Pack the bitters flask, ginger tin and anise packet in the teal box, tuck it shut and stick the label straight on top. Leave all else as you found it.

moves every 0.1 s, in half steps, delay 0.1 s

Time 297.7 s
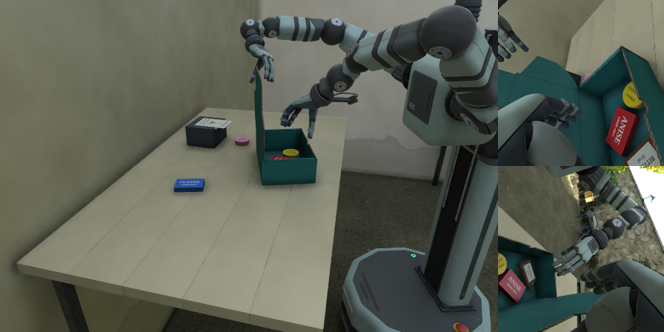C527 R507569545479588457561477424081t513490603i518589604m503590605r489590602e573537589 L534593498474596494553509416080t513510603i518411604m503412605r490411602e589519426

L513468458502538506500
L494466464502538506500
L480466467505538507500
L470464469505538507500
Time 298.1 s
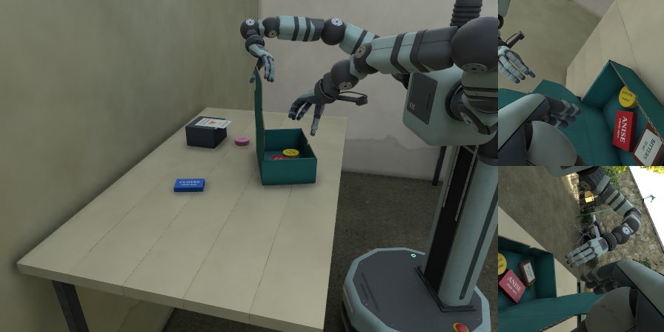C527 R507569545479588457561477424081t513490603i518589604m503590605r489590602e573537589 L535586490468595504527513405080t513511603i518411604m503410605r490410602e597523412

L464464469505538507500
L462462470505538507500
L462464470507538506500
L462464470507538506500
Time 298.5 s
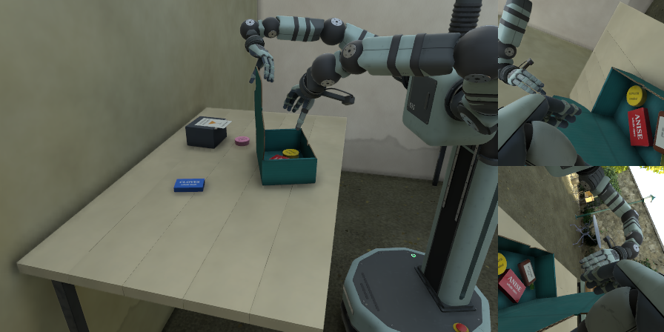C527 R507569545480588457561477424081t513490603i518589604m503590605r489590602e573537589 L527578483467593517499517402080t513511603i518411604m503410605r490410602e597526409

L462464470505536507500
L463464472505536507500
L463464472505538507500
L463470472507538506500
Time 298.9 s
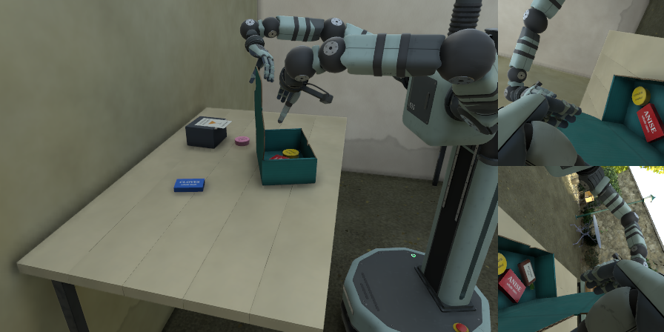C527 R507569545479588457561477424081t513490603i518589604m503590605r489590602e573537589 L519571477469590529472521406080t513511603i518411604m503410605r490410602e592528412

L463478472506536504500
L466490475506532504500
L476500482503524503500
L487502490503514501500
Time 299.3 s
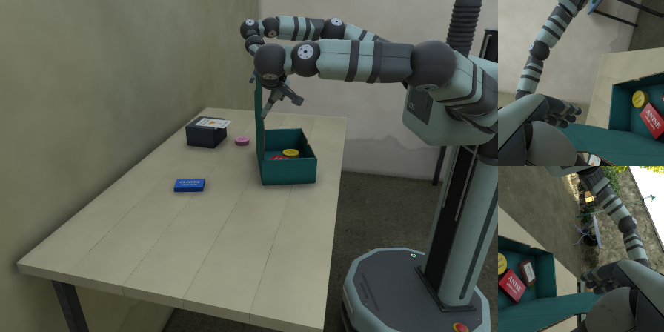C527 R507569545480588457561477424081t513490603i518589604m503590605r489590602e573537589 L510567472475588541447523418080t513511603i518411604m503410605r490410602e580535423

hold
hold
hold
hold
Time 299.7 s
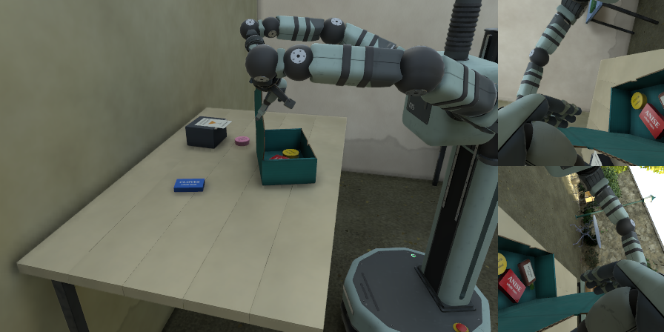C527 R507568545479588457561477424081t513490603i518589604m503590605r489590602e573537589 L510567472476588542445523420080t513511603i518411604m503410605r490410602e579536424

hold
R500506496 L501506502
R500514489 L500514506
R498524484 L496526512
R494530479 L493534516
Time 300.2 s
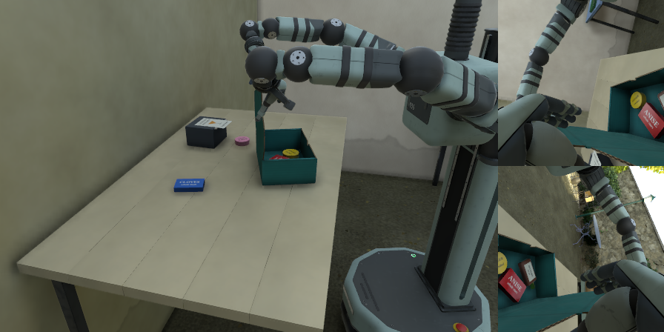C527 R507570544480588457561477424081t513490603i518589604m503590605r489590602e573538589 L509569472476588542445524420080t513511603i518411604m503410605r490410602e578537424

R493534477 L492536518
R493534477 L494536517
R495526483 L497528514
R499518487498502501500 L499518509500498500500
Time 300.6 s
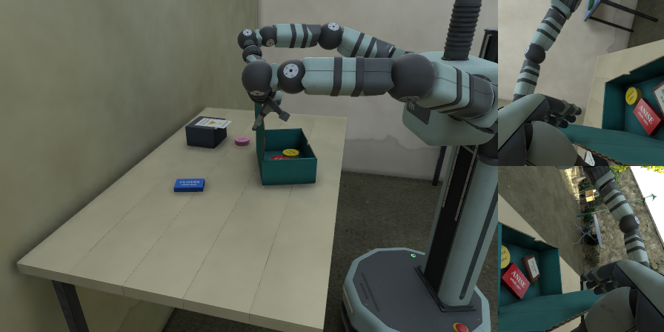C527 R504577540480588457561477424081t513490603i518589604m503590605r489590602e571541587 L507576476476588542445524420080t513511603i518411604m503410605r490410602e576540426

R506508489498514501500 L506508509500486500500
R514502492500526500500t500502501i500498501m500498500r500498500 L512502508498474501500t500498501i500501501m500502500r500502500
R518496497504532499500t500503501m500499500 L517498504497468499500t500497501m500501500r500503500
R518498502505530496500t500508502i500496501m500498500r500496500 L518496502497470497500t500492502i500504501m500502500r500505500
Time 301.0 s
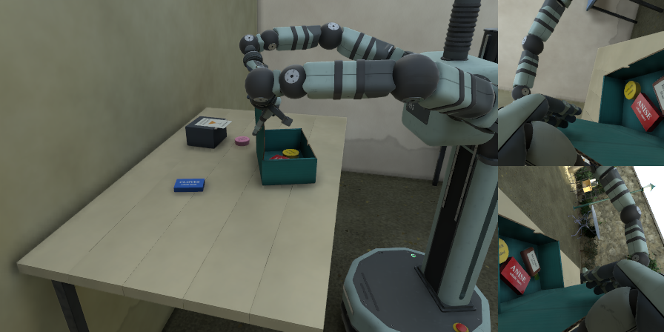C527 R505580537475588460551477417081t513491604i518588605m503589605r489589602e575538593 L507579478471588538456523413080t513510603i518412605m503411605r490411602e580537421

R515500500504528494500t500515503i500491502m500494500 L515500500495472493500t500498501m500502500r500502500
R515502500504524494500t501519503i500489502m500492500r500494500 L513502499495476493500t500496500i500503500m500505500r500505500
R515502500506522493500t501517502i500491502m500493501 L515502500495480493500t500497500i500500499m500505500r499506500e515494483
R517500500504518494500t501513500i500494500m500495500r500492500e510498515 L517500500495482493500t501495500i500498499m500505500r499507501
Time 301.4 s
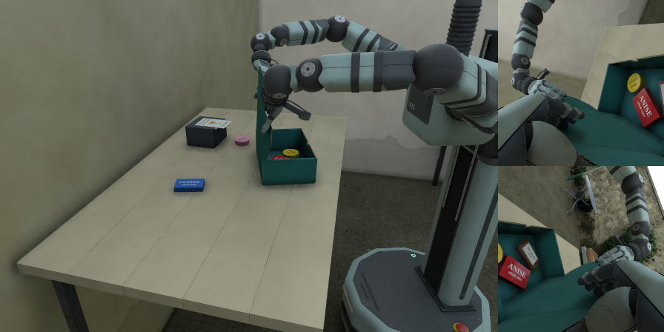C527 R507580538471590467535478409068t512501606i518579607m503583605r490587602e579536598 L510579478469590531472522407077t512506604i518419607m503414605r490412601e584534417

R516500496505516496500t501509500i500496500 L515500500496482495500t501496500i500497498m500505500r499508501
R514500497503514497500m500498500r500494501 L511500500496484495500t501500500i500498498m500505500
R510498498503514497500t502505499i500497499m500497500r500495501 L511502500498484494500i500492498m500505500r499508501
R510500498502514495500t502505499 L508502499498484494500t502492501i500496499m500501500
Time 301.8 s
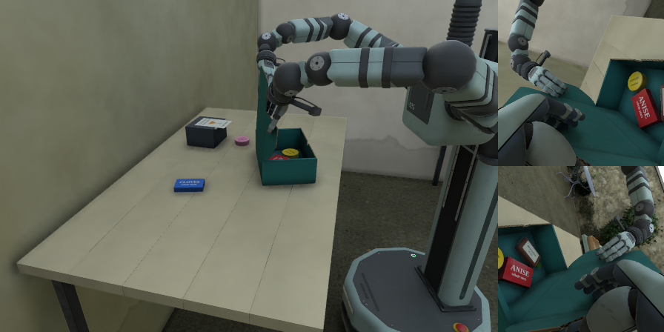C527 R510580538471592473524480405051t511513606i518573607m503578605r490580602e582535601 L512580478469592525484521403070t511503604i517420607m503421605r490414601e587533414

R510500498503514497500t502505499i500497500m500497500r500496500 L508502499499484496500t503484501i500502501m500501500
R508500499501516497500t502513496i500488498m500488499r499493500 L506502500497484497500t503480501i500509502m500502500
R508500499501516497500t502509497i500490498r499490500 L507502501497484497500
R508498499501516497500t502505498i500495498r499493500 L507500501499484496500t502486498i500508500m500505499r499508501
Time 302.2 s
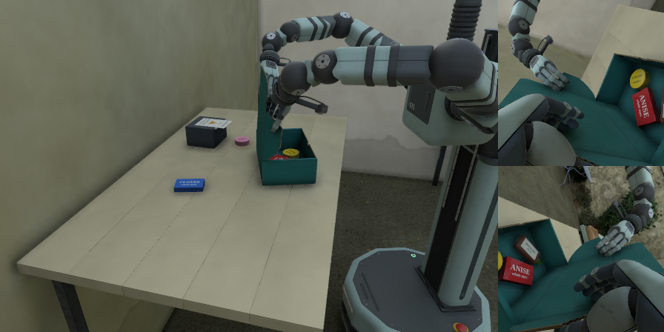C527 R511581538471593478513481403040t511518605i518566606m503572605r490577602e584534604 L514580478469593521495520402058t511492605i517420607m503423605r490416601e589532413

R507498497501514497500t501499500i500502500m500499500r500494500 L508500503499484496500t502488498i500506499m500506499r500509501
R507498497500516496500t501497501i500504501m500500501r500494500 L508500503499484496500t502487497i500507498m500508499r500510500
R509500494502516495500t501495501i500504501r500494500 L509498505500484496500t503489498i500507499m500508500r500511500
R509500494502518495500t502499500i500499500m500499500r500499500 L509498507500482496500t503489498i500507499m500508500r500510500
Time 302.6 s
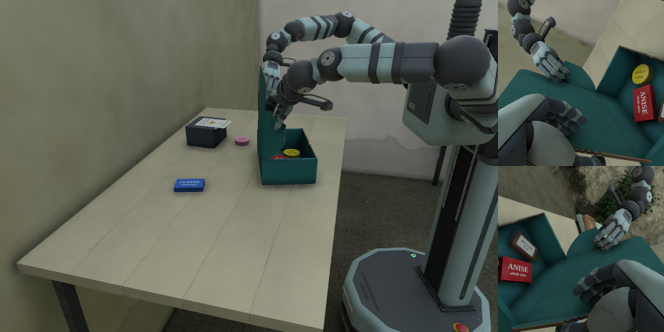C527 R512581538471594481502481402036t511516604i518563605m503566605r490570602e585533605 L515581478470594516506518402038t511481604i517430606m503430604r490424602e591530412

R509500494502520495500t502503500i500499500r499497500 L509498507498480494500t503488497i500508499m500508500r499511500
R509500494500522496500t503509499i500496500m500498500r499494500 L509498507498478494500t502488497i500507499m500508500r499510500
R509500494500524496500t503515497i500494499m500497499r499491500 L507498508500478496500t502489497i500506499m500507500r499508500
R507500495500524496500t504519496i500491498m500496499r500493500 L507498508500478496500t502490498i500505499m500505500r500507500
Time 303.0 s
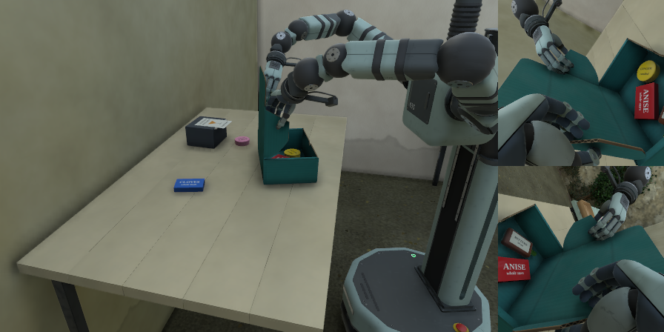C527 R513581537472595486488482402036t510515605i518562605m503564605r490566602e587532606 L516581479471595511521517404020t512472602i517439605m503440604r490436602e592529411

R506498493501524493500 L505498507500476496500t502491498i500505499m500505499r500506500
R507498491500522494500t503513497i500494499m500496500r500496500e497500497 L506498509500476496500
R508500488500522494500i500496500m500496500r500497499e496500495 L506500510500476494500r500503499
R508500488500524494500t502509498i500496500m500496500e495498493 L508500514500478494500i500501500m500502500
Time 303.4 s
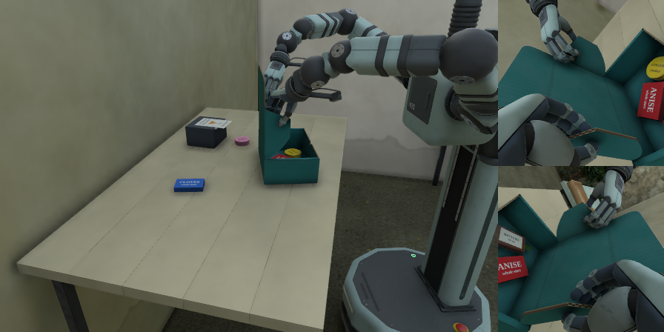C527 R514581536474596491471484406016t512529602i518553603m504560604r489560602e588531607 L517581480473596507537517409009t513467602i517445604m503447604r489442603e593527412

R509500486500518496500t501509497i500496499m500496499r500497499 L509502516501482493500t502492497i500502499m500503500r500503499
R512500482499512498500t501509497i500496499m500496499r500498500 L511502517503488497500t502492497
R515504483498508501500t501508497 L513504516501492502500t502492498i500503500m500503500
R518504486499506507500i500498500m500497500r500499500 L517506515500494506500r500501500
